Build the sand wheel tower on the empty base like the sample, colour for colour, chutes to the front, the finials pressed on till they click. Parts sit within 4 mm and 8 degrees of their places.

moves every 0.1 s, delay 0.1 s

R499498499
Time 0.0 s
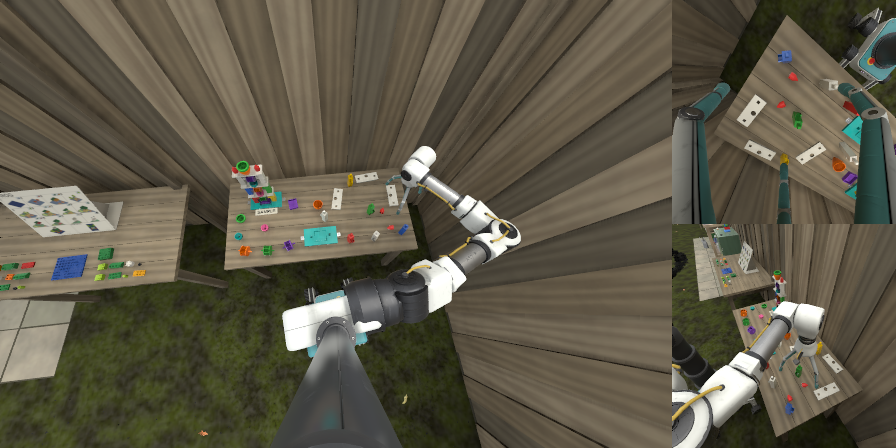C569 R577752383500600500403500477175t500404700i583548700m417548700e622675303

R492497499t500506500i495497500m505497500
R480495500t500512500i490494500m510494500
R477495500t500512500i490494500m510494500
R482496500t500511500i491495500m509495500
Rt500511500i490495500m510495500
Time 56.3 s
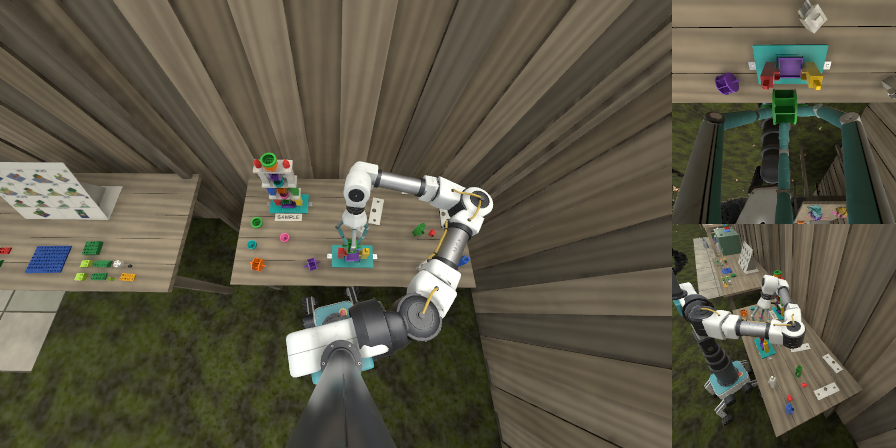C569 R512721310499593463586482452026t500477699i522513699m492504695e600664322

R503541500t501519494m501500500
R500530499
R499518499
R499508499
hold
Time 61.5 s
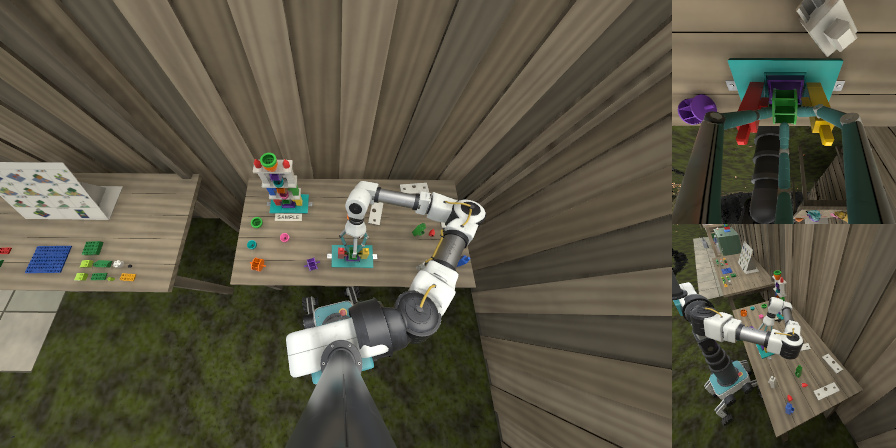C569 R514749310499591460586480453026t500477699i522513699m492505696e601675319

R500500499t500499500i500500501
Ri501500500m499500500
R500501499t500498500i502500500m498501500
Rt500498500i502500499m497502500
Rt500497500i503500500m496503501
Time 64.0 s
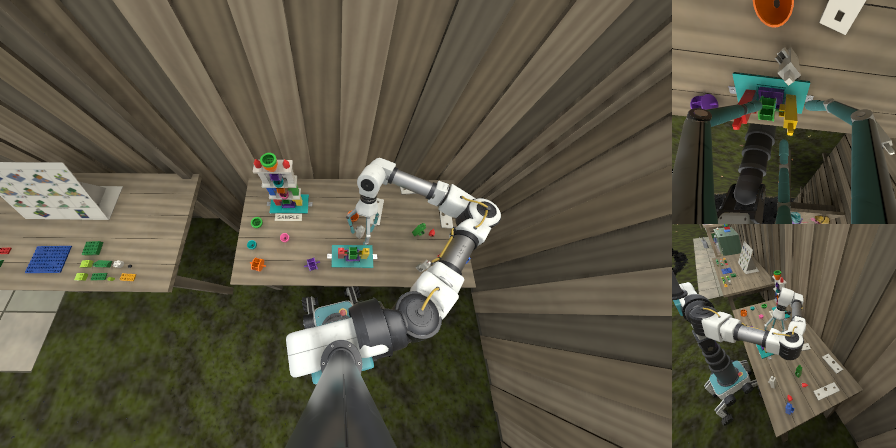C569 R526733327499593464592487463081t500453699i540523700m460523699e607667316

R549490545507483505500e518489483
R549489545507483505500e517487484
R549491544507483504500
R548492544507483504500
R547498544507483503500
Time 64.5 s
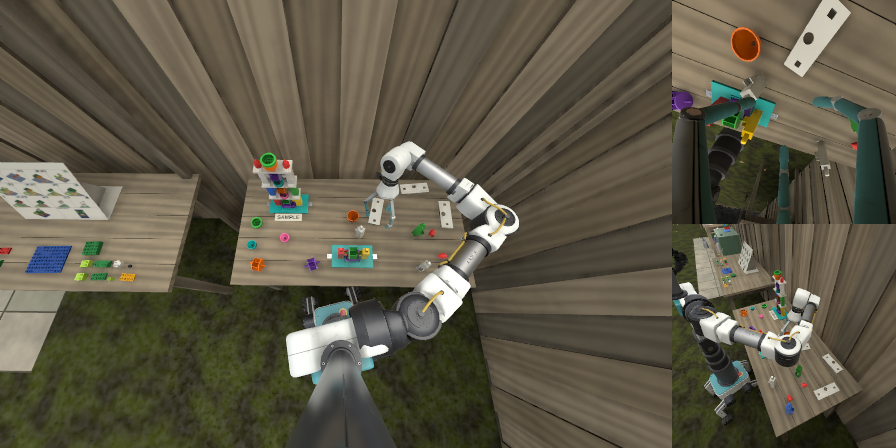C569 R546730347499596473599497485099t500445699i548528700m452528699e614662309

R546504543507483503500
R546513542507483503500
R546520541507483503500
R545525540507483502500
R544528540507483502500
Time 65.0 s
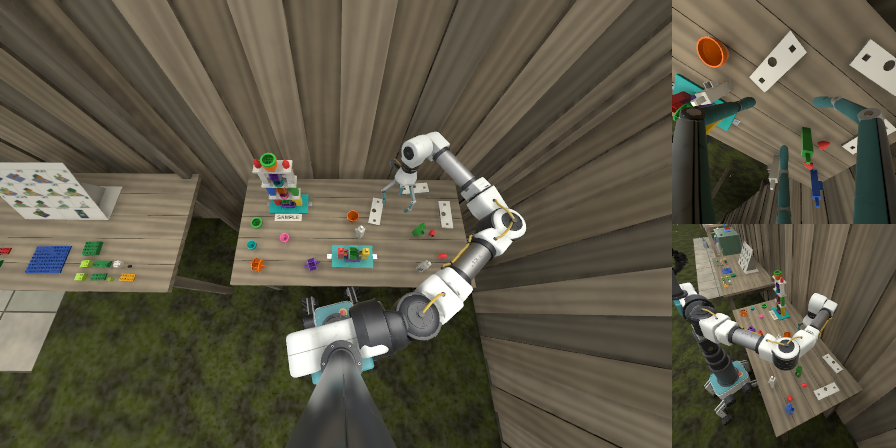C569 R567734367499598482599503511099t500445699i548528700m452528699e617662306

R543529540507483502500
R544528541508483501500
R544528540508483501500
R544528540508483500500
R543529539507483500500
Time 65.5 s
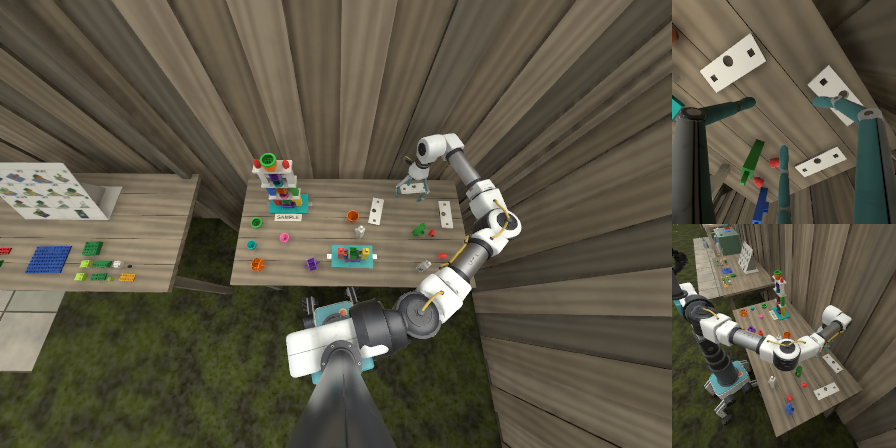C569 R586746385499600491594504535099t500445699i548528700m452528699e615665307

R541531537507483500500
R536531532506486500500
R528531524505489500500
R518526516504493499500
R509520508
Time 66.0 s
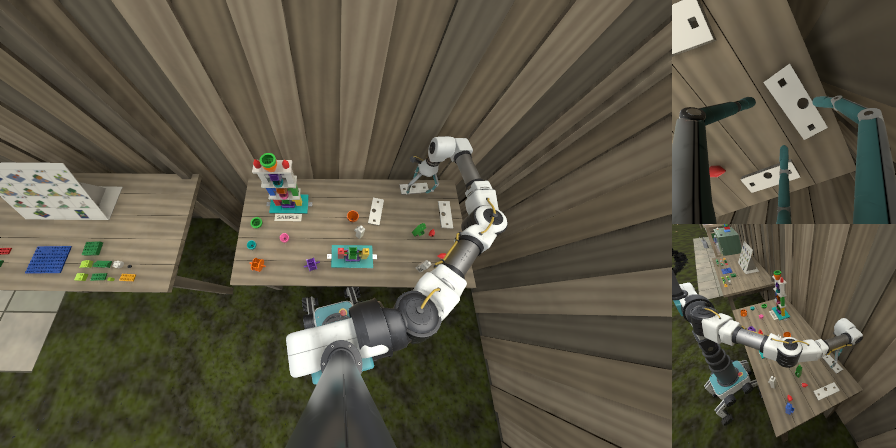C569 R601759399499600498585501553099t500445699i548528700m452528699e609671312

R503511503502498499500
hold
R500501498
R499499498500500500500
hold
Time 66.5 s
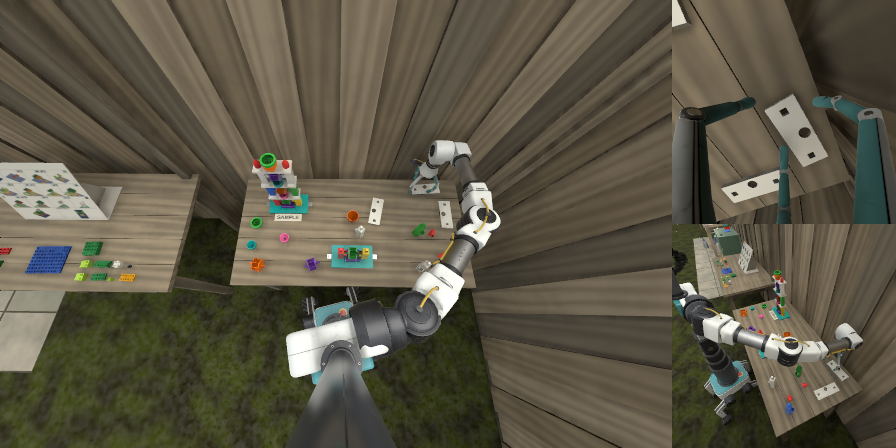C569 R602764401500600500583500556099t500445699i548528700m452528699e608672313

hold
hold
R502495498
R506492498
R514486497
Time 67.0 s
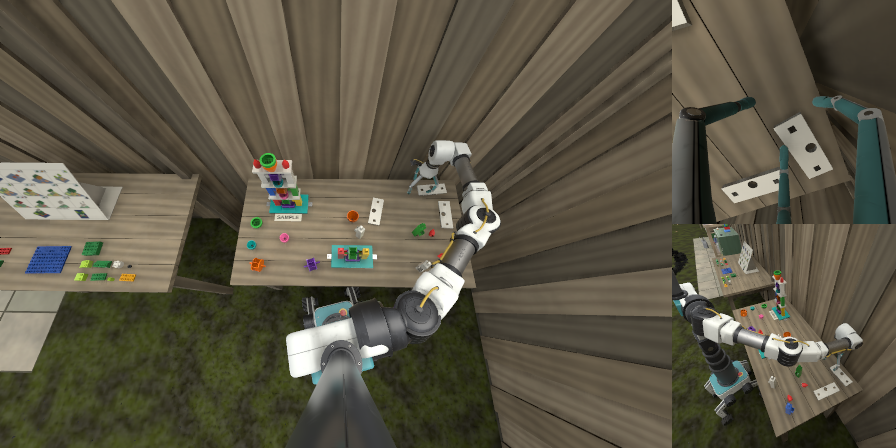C569 R603764401500600500583500556099t500445699i548528700m452528699e608672313

R521483496
R527484495
R529490495500499500500
R525500496
R519508497
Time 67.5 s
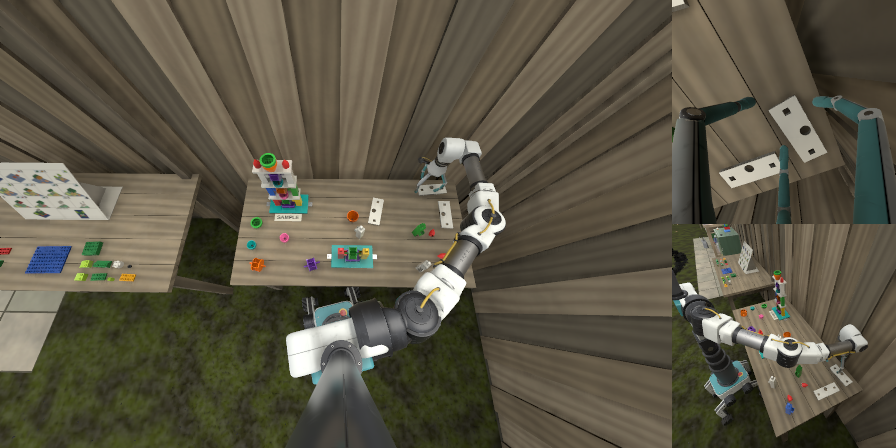C569 R612759400500600500583500556099t500445699i548528700m452528699e610670311

R510511497
R504510498
R501506498
hold
hold
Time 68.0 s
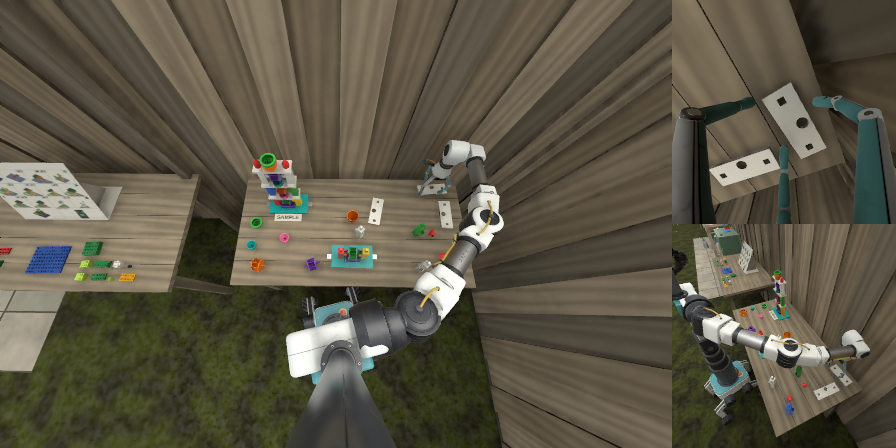C569 R616763400500600500583500556099t500445699i548528700m452528699e609672312

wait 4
R498497498
hold
hold
hold
R503498498
R508498497
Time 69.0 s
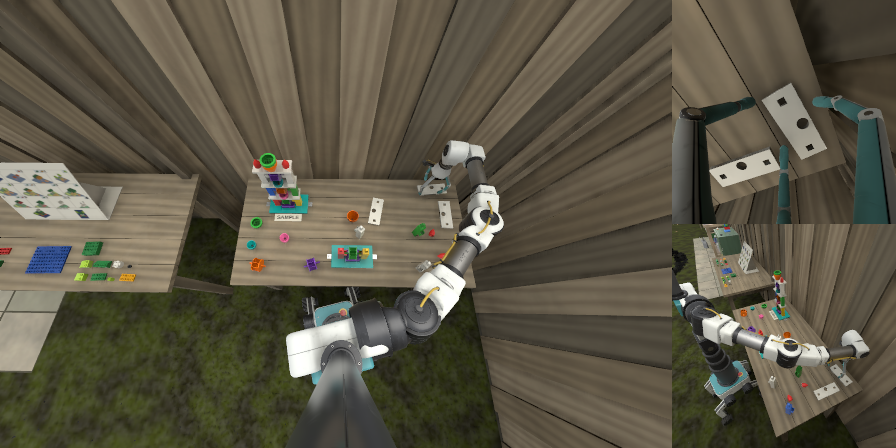C569 R616763400500600500583500556099t500445699i548528700m452528699e609672311

R515498497
R520498497501500500500
R520498497
R516499497
R510498497
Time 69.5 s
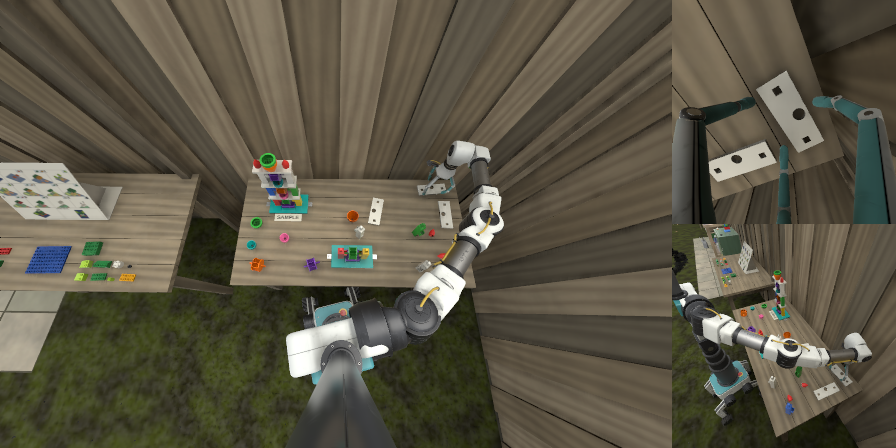C569 R622763399500600500583500556099t500445699i548528700m452528699e609672311

hold
hold
hold
hold
R499502499
R500506499500499500500
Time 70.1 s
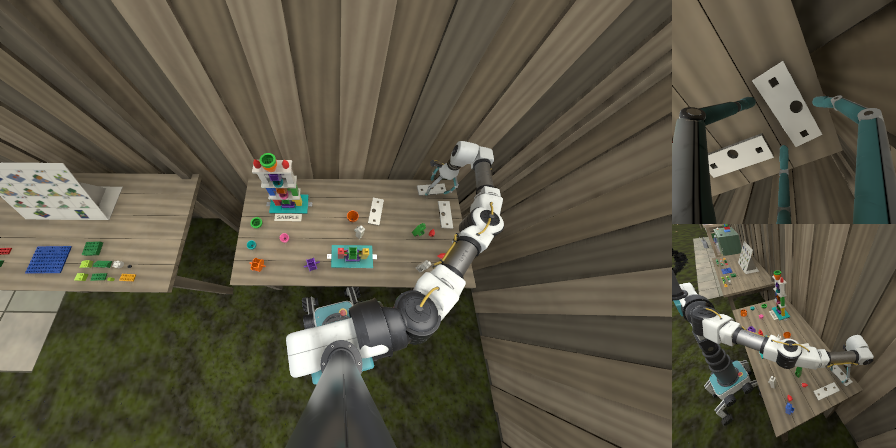C569 R625763399500600500583500556099t500445699i548528700m452528699e609672311

R500513499
R500517499t500501500i498499500m501499500
R500516498t500505500i494497500m506496500
R500512498500500500500t500501500i499499500m501499500
hold
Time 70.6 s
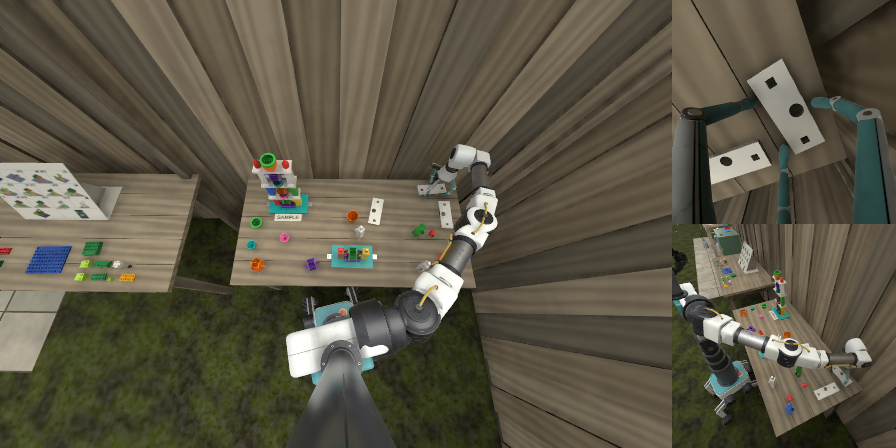C569 R625769399500600500582500557092t500447699i545526700m455526699e607675313

R499502498i502501500
hold
Rt500503500i498499500m503499500
Rt500509500i493496500m508496500
Rt500512500i490494500m511494500
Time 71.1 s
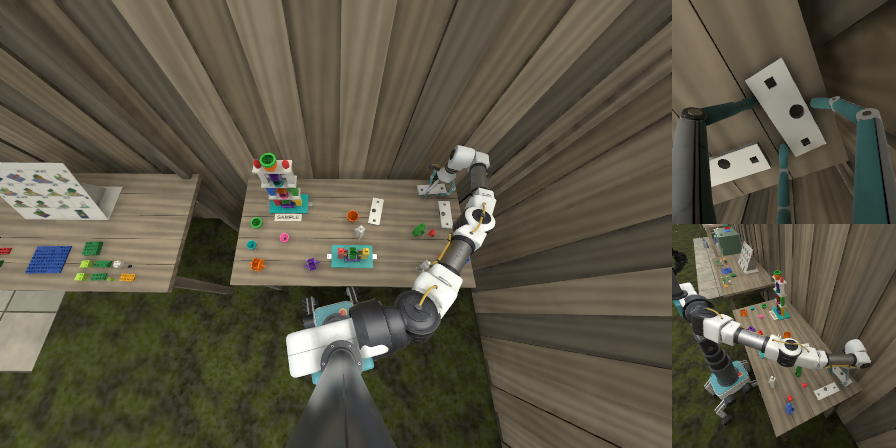C569 R626770400500600500582500557093t500447699i545526699m454526699e606676314

Rt500512500i490494500m511494500
Rt500504500i496498500m504498500
Rt500505499i491495499m507496499
Rt500510498i483490497m515492498
Rt500515497i476486495m521489496
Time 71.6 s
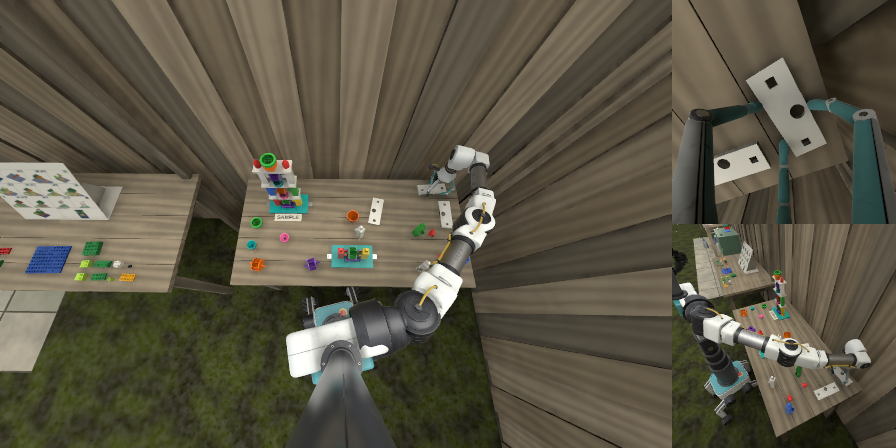C569 R626770400500600500582500557074t500458699i540523699m463521699e606676314

Rm517493497
R499495497t500517497i475484495m517496497
R499491497i475483495m516500498
R499482497i476482495m517500498
R498475498t500513498i476481495m517500497
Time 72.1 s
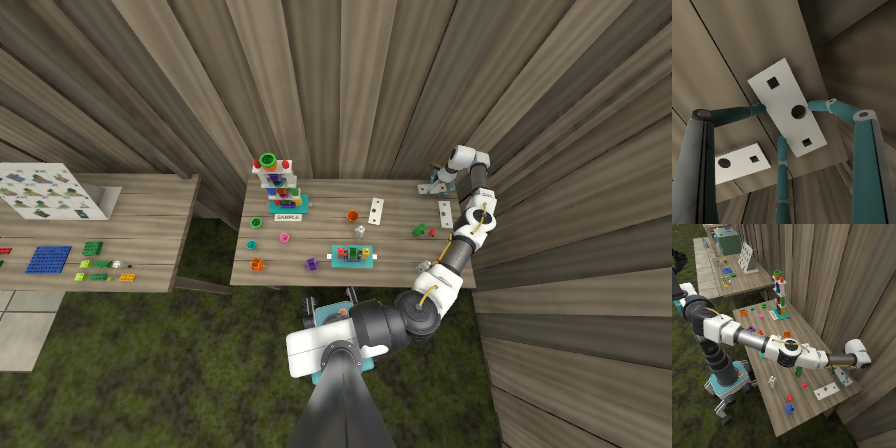C569 R625769399500600500582500557066t500464698i540524699m469516698e607675313

R499475498
R499480498t500514498i473484495m516492496
R499487498
hold
Rt500511498m516497497
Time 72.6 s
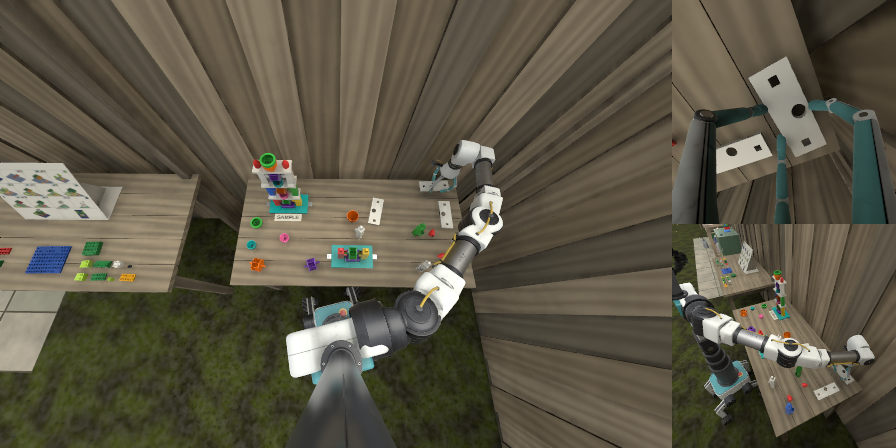C569 R625762399500600500582500557062t500466698i540525700m470512698e609672312

Ri474482495m516499497
hold
Ri475481495m517500497
R496497497500502500500
R492495496500505500500
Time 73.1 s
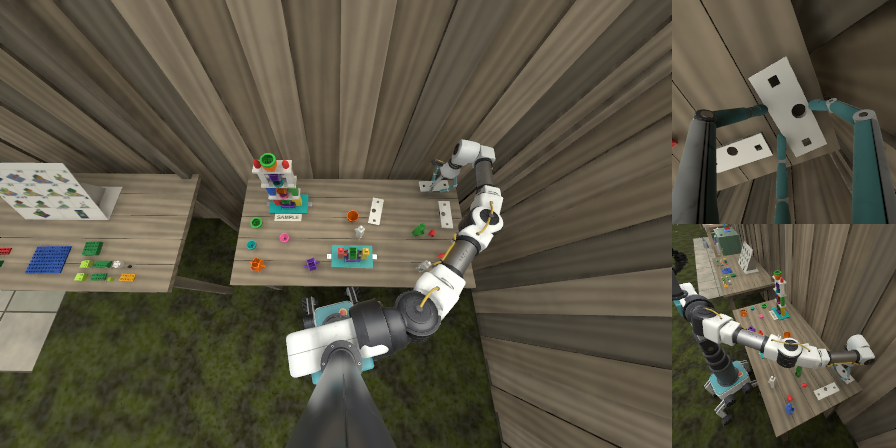C569 R625762399500600500582500557062t500466698i541524700m471512698e609672312

R483491492500512500500m516500497
R472486488500520500500e512491489
R460481483500529500500
R451478480500536500500
R445476478500540500500m515501497
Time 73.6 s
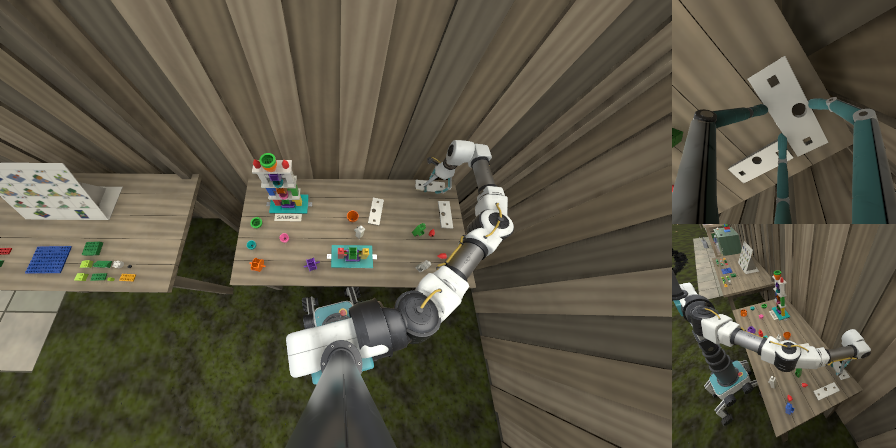C569 R616758396500600500594500535062t500466698i542524700m472513698e613669308

R443475477500542500500
R442474476500543500500
R441474476499543501500
R442474477499543501500
R442474477499543501500
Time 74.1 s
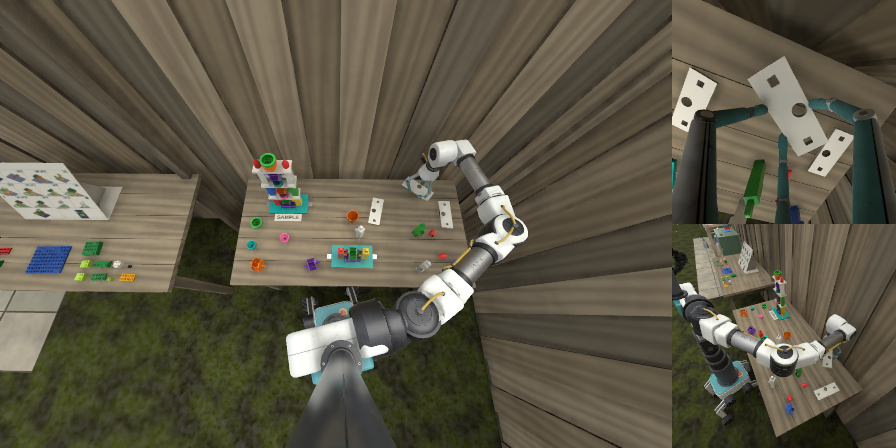C569 R590747386500600500596500471063t500467698i542523700m472514698e619664302

R442474478500544500500i472483494m516501497
R442474477500544500500
R442474477500544500500
R442474477500543500500i471484495m513494497
R442474477499543500500e489495514
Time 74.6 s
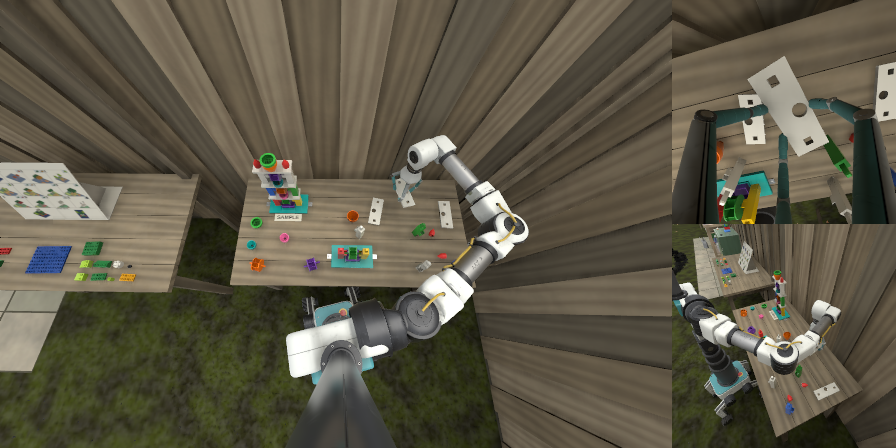C569 R567737378500600500561500421062t500467698i542524700m472514698e617663304

R442475477499543500500e486493517
R444476478499542500500i474483495m515498497e485496517
R449477480500538500500i476482495m516500497e484498517
R458481483500532500500e487498514
R469486487500523500500
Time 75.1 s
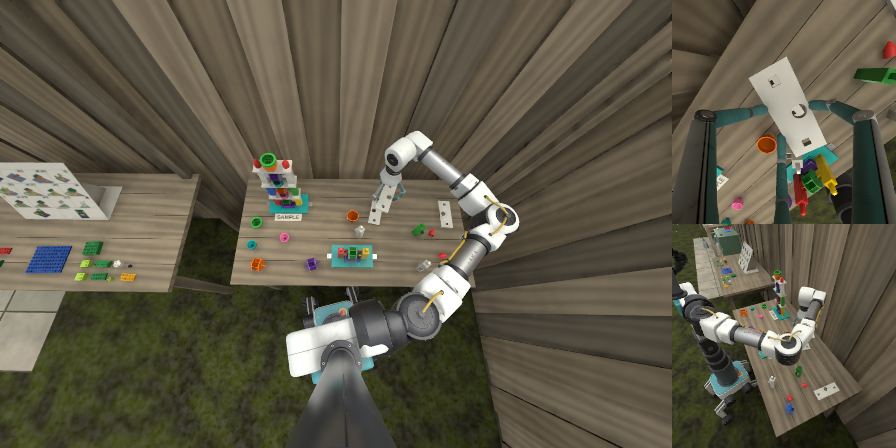C569 R545728370501600500510500401062t500467698i541524700m472512698e612661311

R481491492500515500500t500510498i476482495m514500497
hold
hold
Ri475482494m515500497
R499498499
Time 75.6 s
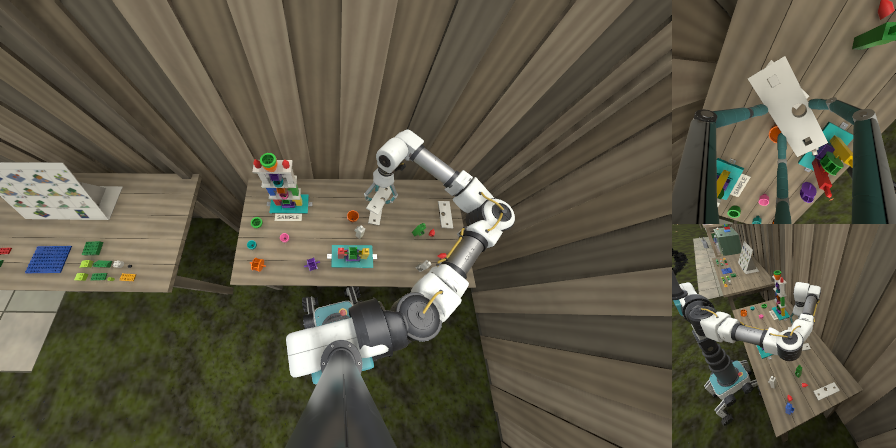C569 R541726368501600500497500400062t500467698i542524700m472512698e610660313

hold
Rt500511497i473482494 B499501499
B495506494
B486516485
R498497497500500500500 B477528474
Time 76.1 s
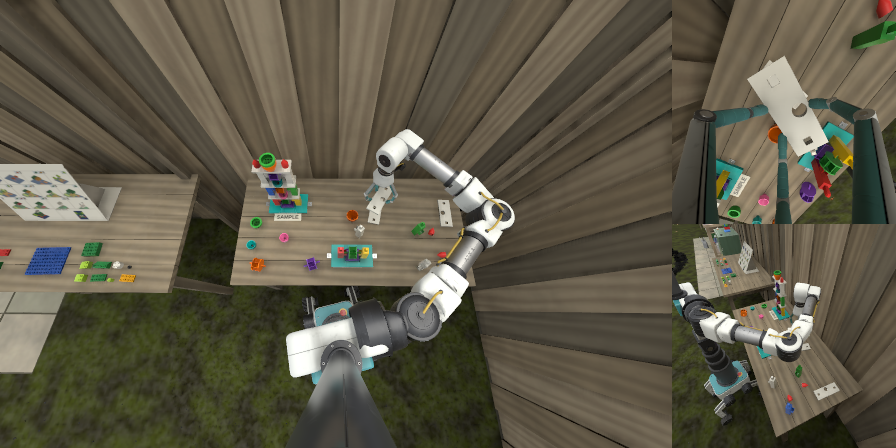C569 R540727367500600499497499400062t500467698i542523700m473513698e608660313

B469538465
B464544458
B461547456
Rt500510498i473481494m515500497 B462546456
B466541460
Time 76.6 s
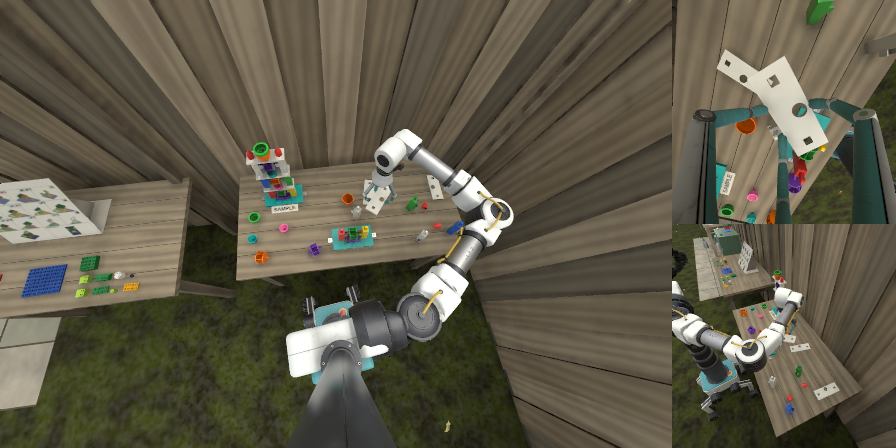C569 R539726368501600500497500400062t500467698i542523700m473513698e608660314

B472533467
R503501501i471485494m513495497 B479523476
B489512487
hold
Ri474482495m515498497
